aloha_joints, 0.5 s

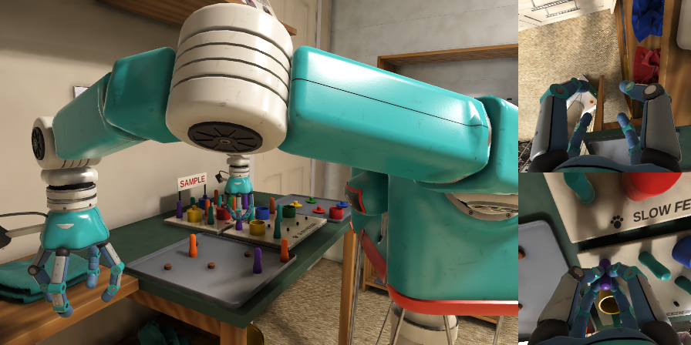R joints 75 76 -77 113 -90 78 46, 428 -328 58, 0 -2 -100, -99 -13 0, 8, tips 0 -10 122, 11 0 122, 0 12 123, -11 0 121. L joints 100 48 -100 71 -69 76 45, 575 245 111, 0 0 -100, 99 13 1, 60, tips 0 37 123, 37 0 123, 0 -37 123, -37 0 123. Torso joints 377. Base. Camera 289 676 363, 8 -98 -16, -100 -8 1
[1.752, 0.844, -1.747, 1.234, -1.198, 1.320, 0.787, 0.47, 0.000, 0.037, 0.123, 0.037, 0.000, 0.123, 0.000, -0.037, 0.123, -0.037, 0.000, 0.123, 1.316, 1.327, -1.352, 1.972, -1.566, 1.362, 0.795, 0.07, 0.000, -0.010, 0.122, 0.011, 0.000, 0.122, 0.000, 0.012, 0.123, -0.011, 0.000, 0.121, 0.377, 0.000, 0.000, 0.000]

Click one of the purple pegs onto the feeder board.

[1.753, 0.847, -1.747, 1.237, -1.198, 1.320, 0.788, 0.48, 0.000, 0.037, 0.123, 0.037, 0.000, 0.123, 0.000, -0.037, 0.123, -0.037, 0.000, 0.123, 1.322, 1.330, -1.346, 1.977, -1.556, 1.371, 0.799, 0.00, 0.000, 0.018, 0.099, -0.027, 0.000, 0.087, 0.000, -0.027, 0.087, 0.025, 0.000, 0.089, 0.377, 0.000, 0.000, 0.000]
